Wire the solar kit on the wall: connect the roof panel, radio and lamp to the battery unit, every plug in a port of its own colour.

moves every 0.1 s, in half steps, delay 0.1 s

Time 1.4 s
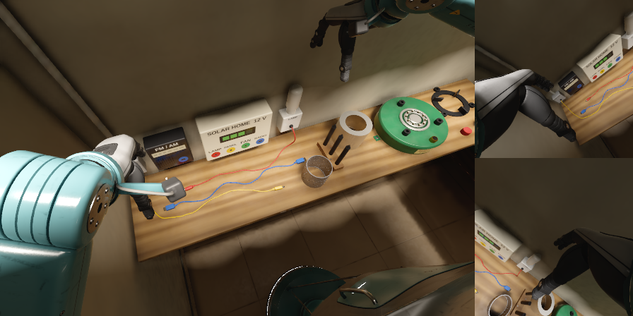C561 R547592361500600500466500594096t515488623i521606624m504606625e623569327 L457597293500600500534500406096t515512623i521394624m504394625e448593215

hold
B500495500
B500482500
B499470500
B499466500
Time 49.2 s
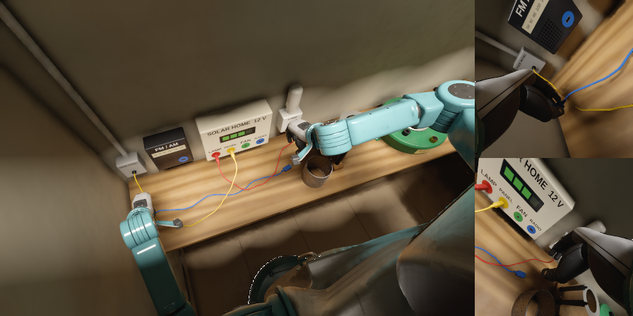C561 R541665353505600505468497595032t515523624i521571625m504571625e618611342 L425689306481598495539503408012t515468624i521442625m503442625e471666225

hold
R502522502500496500500
R505548505500494500500
R508570510500490498500
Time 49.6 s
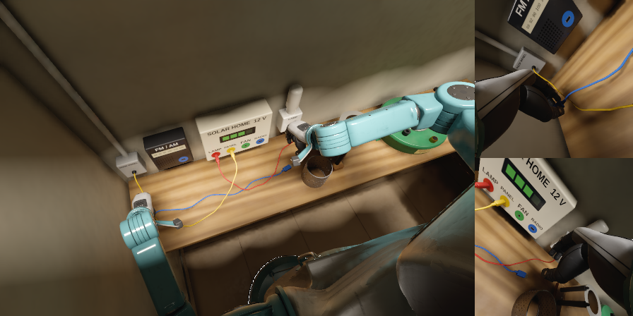C561 R541670353505600505466497594032t515523624i521571625m504571625e619613341 L425689306481598495539503408012t515468624i521442625m503442625e471666225

R508580510500488498500
R506586510500486500500e513534489
R508584510500486500500e510528490
R508570510500488500500
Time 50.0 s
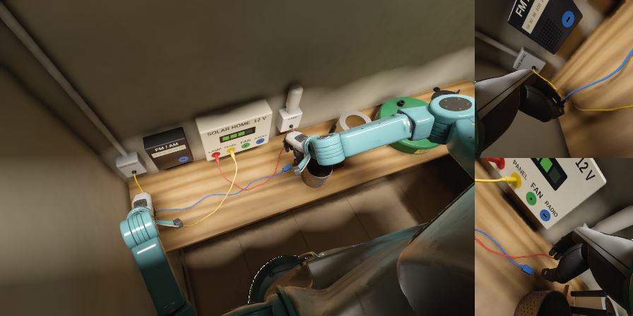C561 R543685355506600505458498591032t515523624i521571625m504571625e621619340 L425689306481598495539503408012t515468624i521442625m503442625e471666225

R505554505500492502500
R503528503
R502510500
hold
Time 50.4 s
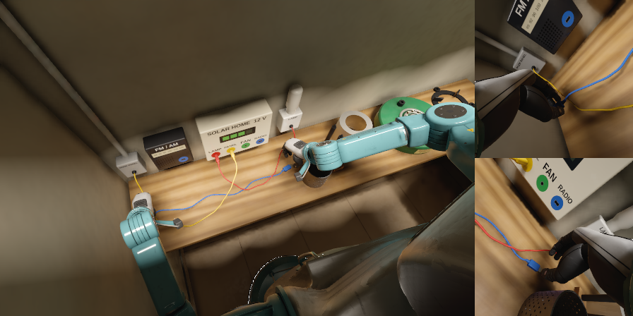C561 R544694356505600505454498589032t515523624i521571625m504571625e623624338 L425689306481598495539503408012t515468624i521442625m503442625e471666225

hold
hold
R489526493500494500500
R480550487500490500500
R483556486502490500500 L500500500
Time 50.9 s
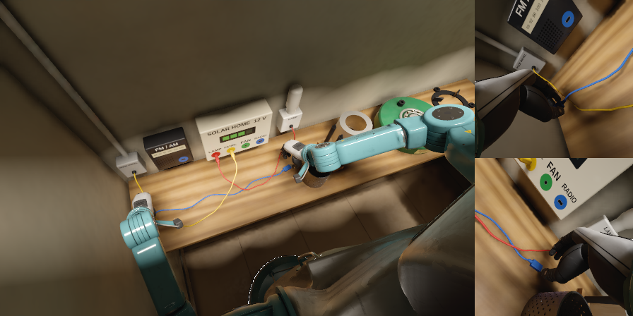C561 R542700355505600505450498587032t515523624i521571625m504571625e621627337 L425689306481598495539503408012t515468624i521442625m503442625e471666225

R490546492
R495528495500498500500
hold
hold
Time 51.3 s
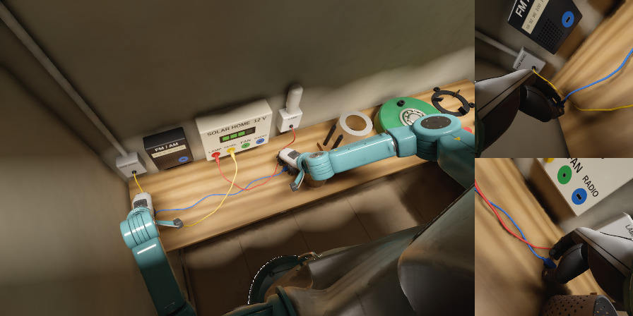C561 R540706354505600506448497585032t514523624i521571625m504571625e619631335 L425689306481598495539503408012t515468624i521442625m503442625e471666225

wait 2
Rt501504500i500495500m500496500
hold
Rt501504500i500495500m500496500
Rt501504500i501494500m500496500
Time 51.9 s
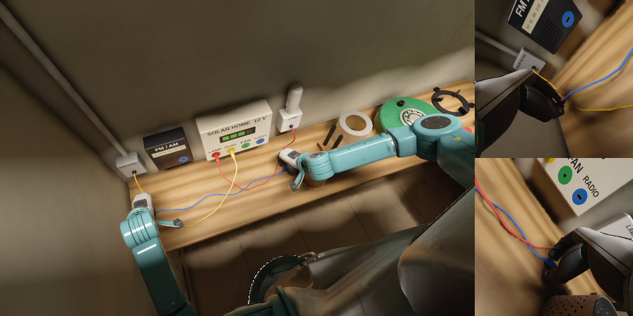C561 R540706354505600506448498585027t514524624i521566626m504567625e619631335 L425689306481598495539503408012t515468624i521442625m503442625e471666225

Rt501505500i501495500m500496500
Ri500494500m500496500
Rt501506500i500494500m500496500
Rt501506500i500494500m500496500
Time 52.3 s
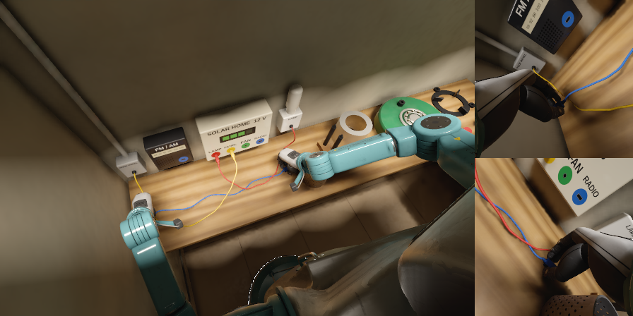C561 R540706353505600506448498585019t514527625i521560626m504563625e619631335 L425689306481598495539503408012t515468624i521442625m503442625e471666225

Rt501506500i500494500m500496501
Rt501502499i500499499m500496500
Rm500495500
Rt501502499m500494500
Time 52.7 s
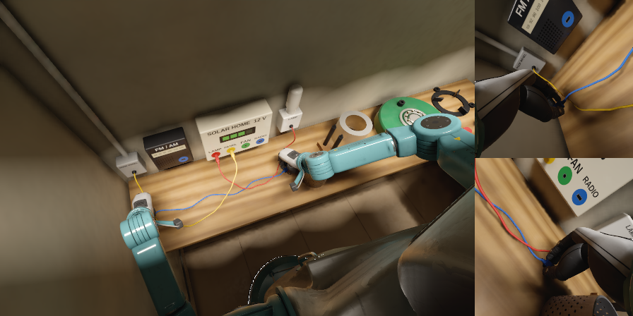C561 R540706354505600506448498585015t514527625i522557626m504557625e619631335 L425689306481598495539503408012t515468624i521442625m503442625e471666225

Rt501503500i500498500m501500500
Rt502511498i499494498m500499498 Lt501479493m501508497
Rt502518495i499489496m500497497
Rt503523493i499487495m500494497
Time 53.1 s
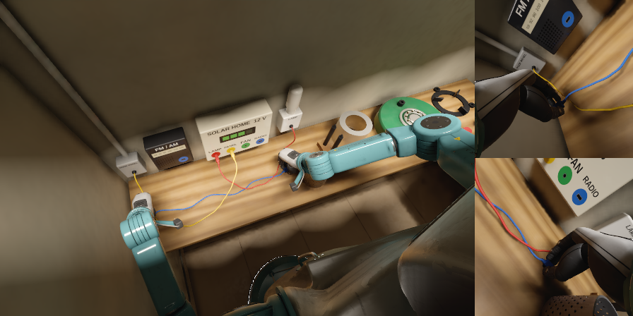C561 R540706353505600506448497585012t514528624i521556625m504556625e619631335 L425689306481598495539503408012t514468624i521442625m504442625e471666225

hold
Rm501494497
hold
hold
hold
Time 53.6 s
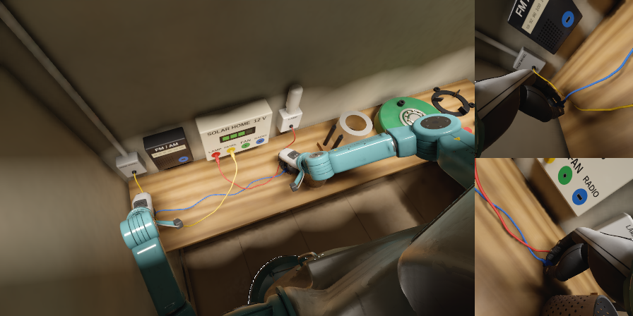C561 R540706353505600506448497585011t514529624i522556625m504556625e619631335 L425689306481598495539503408012t514468624i521442625m504442625e471666225

Re503510495
hold
hold
hold
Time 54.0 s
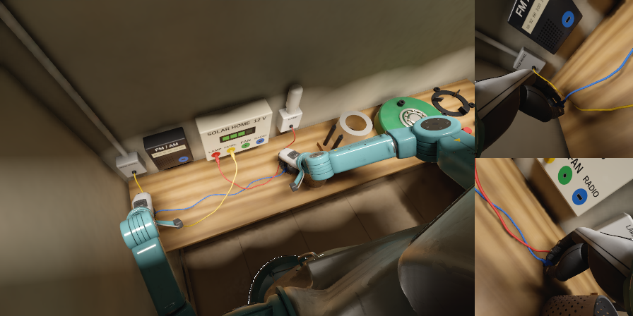C561 R540706354505600506448497585011t514529624i522556625m505556625e619632335 L425689306481598495539503408012t514468624i521442625m504442625e471666225

R499488487502496500500 L512492501500512500500
R497474469502490500500 L525484499500524498500
R494470454502480500500 L533478499498532498500
R493478447500472500500 L539476501498536498500e482490488
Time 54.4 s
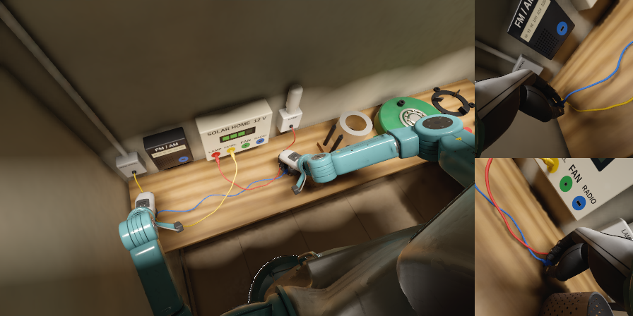C561 R539702349504600507444497583011t514529624i522556625m505557625e620631335 L429686306481598497528502404012t514468624i521442625m504442625e470665223

R492482451500468500500 L540476503498538498500
R491482457500466500500 L538478502498538498500
R490480463500466500500 L536480504499538496500
R490478471500466498500 L534484505499538496500
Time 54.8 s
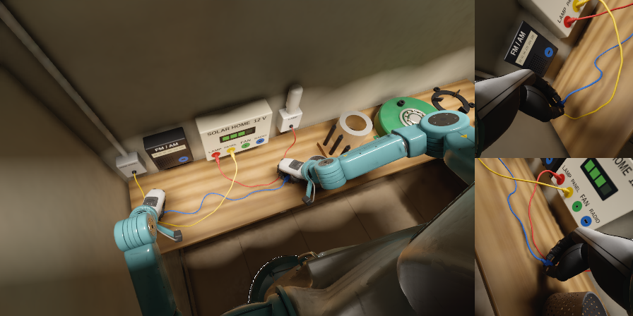C561 R537698338502600508424496565011t514529624i522556625m505557625e623628336 L438681307483598501497501400012t514468624i521442625m504442625e464662220

R490476479500466498500 L533484509499538496500t503479493i499511496m501508496
R489474485500468500500 L533486509498538498500
R486472489500468500500e499460514 L533490509498540498500
R486472491500466500500e495456515 L530492511499540496500
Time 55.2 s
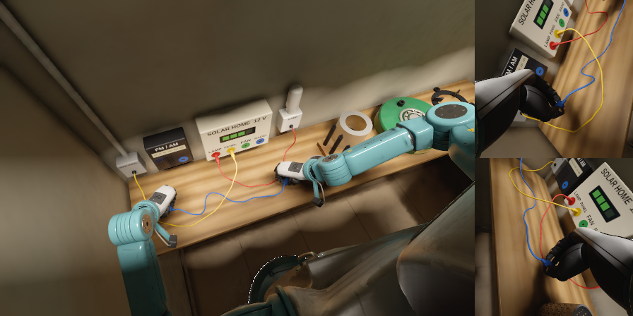C561 R535692335501600509411496545011t514529624i522556625m505557625e623621339 L445678309485599505469500405012t515468624i520442625m505442625e459658221

R487472495500466500500e495456513 L528492512499538496500
R486472499500468500500e493454513 L528494512498538498500
R485472503500468500500 L528494514500538498500
R485474505500466500500 L525496518501538496500
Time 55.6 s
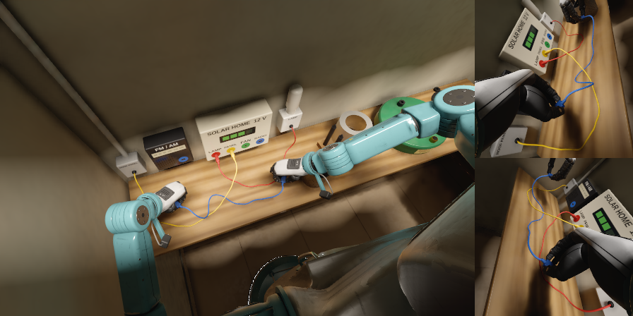C561 R531686334498600510402496521011t514529624i522556625m505557625e622612342 L451677311489599508443500418012t515468624i520442625m505442625e454656226

R483476511500466498500 L524496522499538496500e485492540
R482478516498466498500 L523498526498538498500
R479482522498466500500 L518500531498538498500
R477484530500468500500e445426498 L513500536498536498500
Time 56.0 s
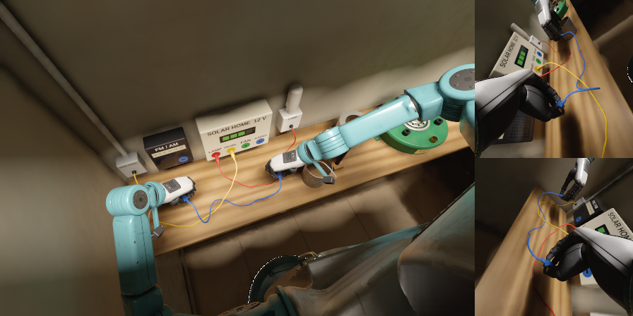C561 R528682337497600509400497496011t514529624i522556625m505557625e615598343 L456676317493599510423501437012t515468624i520442625m505442625e451653235

R478486536502474500500e450450495 L506500538498532498500
R479490538502480500500e480494498 L501502539500526498500
R480494533500482500500 L499504539500522498500
R482496535500482500500 L496506546500522498500
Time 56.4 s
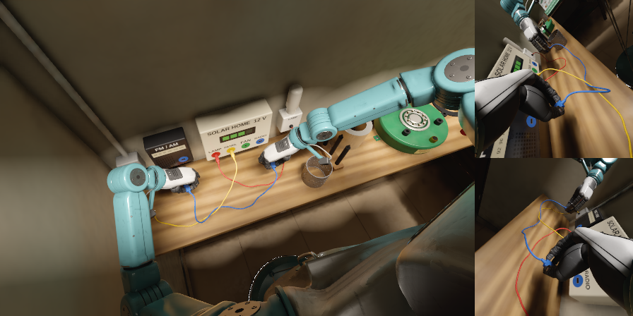C561 R523680345495599509402497480011t514530624i522556625m505557625e609595343 L457677325497599510411502454012t515468624i520442625m505442625e449651247

R477494548500480500500 L488508563498524498500
R478496554500482500500 L484506570498522498500
R481500549500488500500 L484502564500514500500
R488500534 L488500544
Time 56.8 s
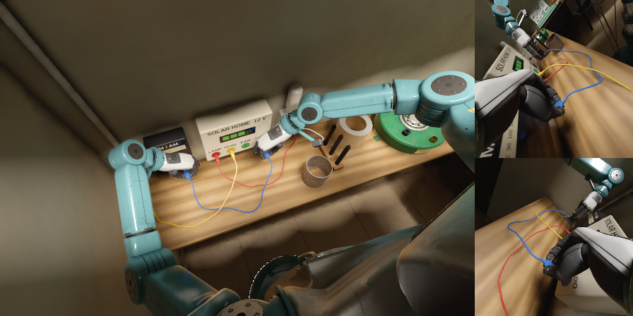C561 R518679355494600508405497469011t514530624i522556625m505557625e607607342 L454678338500600509405503468012t515468624i520442625m505442625e450645264

R494498517 L493500521
hold
hold
hold
hold
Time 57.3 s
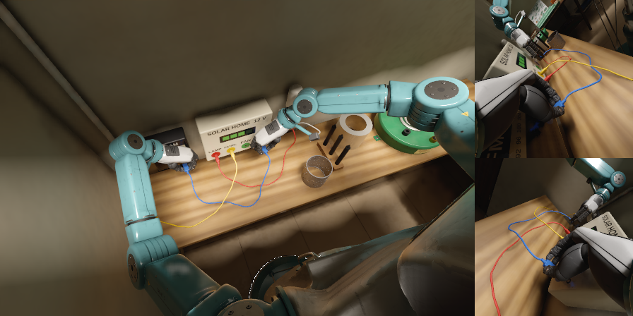C561 R518679358494599509405497468011t514530624i522556625m505557625e606608341 L453678341500600510405503468012t515468624i520442625m505442625e450643267

R497498503 L499498504500502500500t501480493i500512496
R494496509 L496498509
R494498509 L495500511498502500500
R498500510 L498500510498502500500
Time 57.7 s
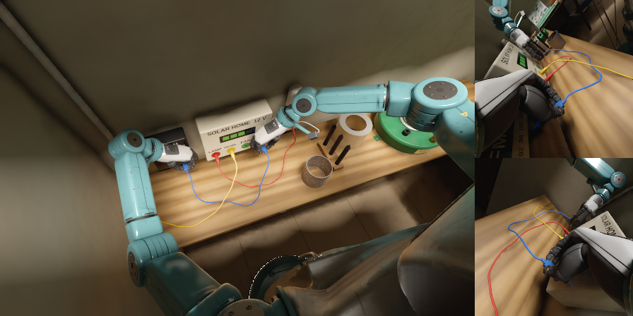C561 R517678359494599509405497468011t514530624i522556625m505557625e605608341 L453678342500600510405503469012t515468624i521442625m505442625e451643268

R498500508 L498500508500502500500
R499500506 L499500504
R498500502 L501500504
R496500501500498500500
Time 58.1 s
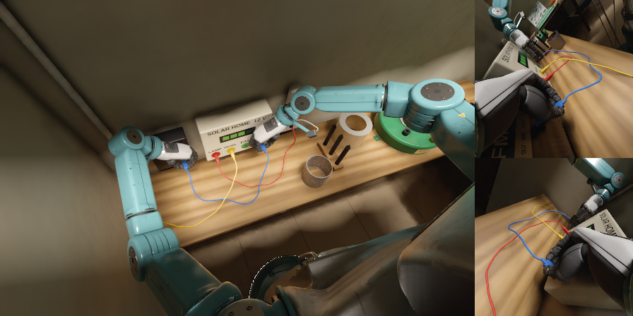C561 R517678360494599508405497468011t514529624i522556625m505556625e604609341 L453678344500600509405503470012t515468624i521442625m505442625e451641270

R498500502
R500500502 L498502502
R503500503 L496502501
R503500505 L496500501
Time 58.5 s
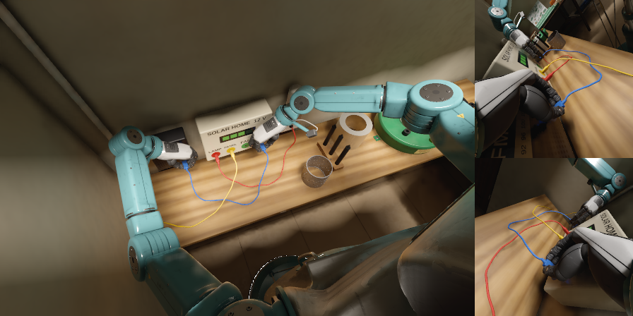C561 R517678360494599508405497467011t515530624i522556625m505557625e604609341 L452678344500600509405503470012t515468624i521442625m505442625e451641271

hold
R499502504 L500502502
R497502503 L501502504
R495500503
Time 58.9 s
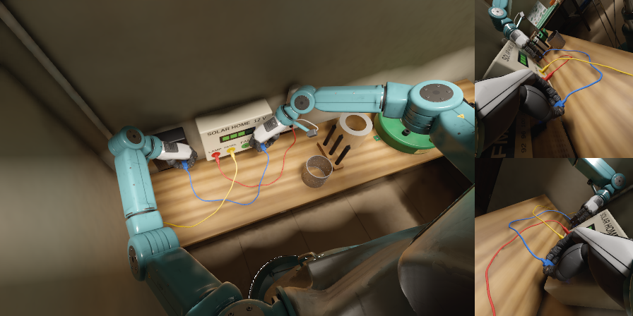C561 R517679360494599508405497467011t515530624i522556626m505557625e604610341 L452678344500600509405503470012t515468624i521441625m505442625e451641271

R497500505 L499500504
R499500506 L497500505
R501500506
hold
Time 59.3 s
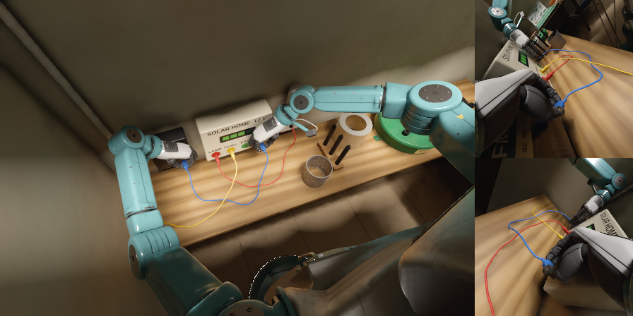C561 R516678360494599508405497467011t516530624i522556626m505556625e603610341 L452678344500600509405503470012t516468624i521441625m505442625e451641271

hold
Rt502525491i498484493m500493497 Lt501476491i499515494m499509495
Rt504536484i497476488m500489495 Lt503464483i499523489m500514493
Rt505539481i497474486m500487494 Lt503461481i499525488
Rt505540481i497473486 Lm501515493
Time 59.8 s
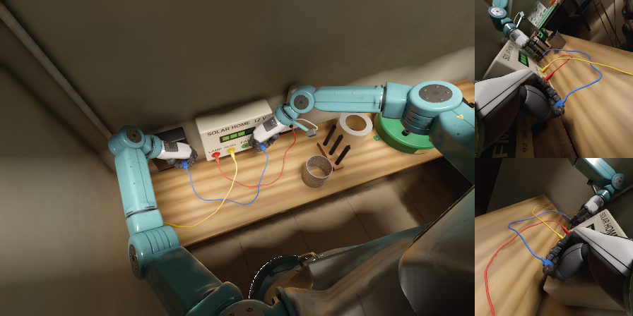C561 R516678360494600508405497467010t516530624i522556625m504556625e603610341 L452678344500600509405503470011t516467624i520442625m505442625e451641271

R500502508502498500500m501487494 L497502505502502500500t503461480
R501502513504496501500t504540481 L496502509504504501500
R500502516504496501500 L495502513504506501500
R500504518504496501500 L495502515503506503500
